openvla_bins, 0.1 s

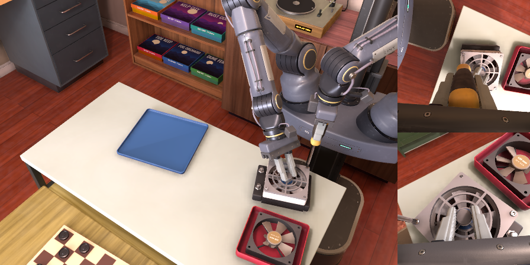R 270 127 1107, 32 93 16, -87 35 -34, 24. L 335 -3 1031, 0 70 72, -30 68 -67, 31. Base. Camera 963, 0 -70 -72

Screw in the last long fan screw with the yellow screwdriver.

128 128 128 128 128 128 23 128 128 129 128 152 152 38 128 128 128
